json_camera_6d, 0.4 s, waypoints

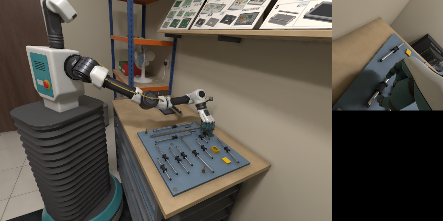R 247 125 956, -9 90 42, 53 41 -74, 27, tips 15 17 125, 15 76 125, 6 43 74, -10 40 66, -21 39 59. Base. Camera 542, 9 -90 -42
{"arm": {"position": [0.247, 0.125, 0.956], "rotation": [0.841, -0.157, 0.517, 0.532, 0.405, -0.743], "gripper": 0.027, "thumb": [0.015, 0.017, 0.125], "index": [0.015, 0.076, 0.125], "middle": [0.006, 0.043, 0.074], "ring": [-0.010, 0.040, 0.066], "little": [-0.021, 0.039, 0.059]}, "base": [0.000, 0.000, 0.000]}

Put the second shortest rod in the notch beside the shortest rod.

{"arm": {"position": [0.246, 0.135, 0.961], "rotation": [0.842, -0.160, 0.515, 0.532, 0.401, -0.745], "gripper": 0.027, "thumb": [0.015, 0.017, 0.125], "index": [0.015, 0.076, 0.125], "middle": [0.006, 0.043, 0.073], "ring": [-0.010, 0.040, 0.065], "little": [-0.021, 0.039, 0.059]}, "base": [0.000, 0.000, 0.000]}
